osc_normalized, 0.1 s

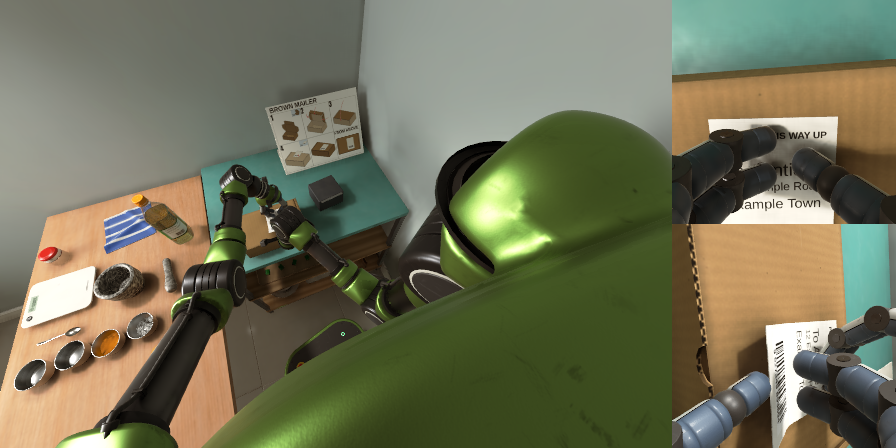R 553 -104 903, 76 3 -65, 65 -15 75, 13, tips 0 -16 145, 12 14 147, -12 14 146. L 632 -134 892, 6 -3 -100, -38 -92 0, 8, tips 0 13 145, 12 -13 146, -12 -11 146. Base. Camera 88 -40 1654, 41 -29 -87, -58 -81 0

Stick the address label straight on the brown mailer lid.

[0.000, 0.000, 0.000, 0.000, 0.000, 0.000, 0.84, 0.000, 0.000, 0.000, 0.000, 0.000, 0.000, 0.000, 0.000, 0.000, 0.000, 0.000, 0.000, 0.000, 0.000, 0.000, 0.74, 0.000, 0.000, 0.000, 0.000, 0.000, 0.000, 0.000, -0.014, -0.006, 0.000, 0.000, 0.000]
